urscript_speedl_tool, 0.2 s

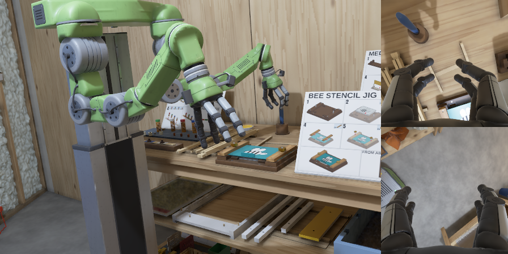R 52 215 874, 26 94 -22, 34 -30 -89, 126, tips 18 -74 147, 18 74 147, -18 74 147, -18 -74 147. L 377 290 1704, 26 96 11, 54 -5 -84, 43, tips 18 29 147, 18 -29 147, -18 -29 146, -18 29 146. Base. Camera 461, -2 20 98, 100 10 0

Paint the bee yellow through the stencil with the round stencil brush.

speedl(in_tool([0.000, 0.000, 0.000, 0.00, 0.00, 0.00]), a=5) # right
rq_move(0) # right
set_thumb([0.000, 0.000, 0.000]) # right
set_index([0.000, 0.000, 0.000]) # right
set_middle([0.000, 0.000, 0.000]) # right
set_ring([0.000, 0.000, 0.000]) # right
speedl(in_tool([0.167, -0.157, 0.047, 0.13, -0.41, -0.27]), a=5) # left
rq_move(170) # left
set_thumb([0.000, 0.000, 0.000]) # left
set_index([0.000, 0.000, 0.000]) # left
set_middle([0.000, 0.000, 0.000]) # left
set_ring([0.000, 0.000, 0.000]) # left
set_base([0.000, 0.000, 0.00])
